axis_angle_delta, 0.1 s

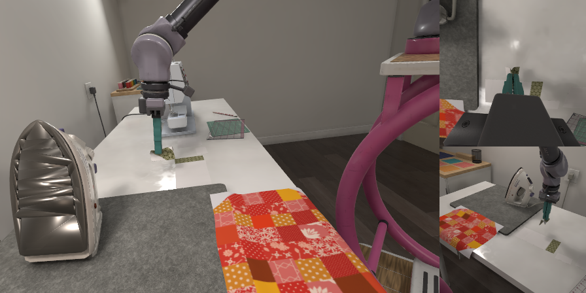R 781 452 820, 8 9 -99, 72 -69 0, 2. Camera 250 836 1050, 60 -72 -35, -79 -61 -8

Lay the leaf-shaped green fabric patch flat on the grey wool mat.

position: -3.7 3.2 0.6; rotation: -0.20 0.83 0.52 0.1; gripper: 0.0
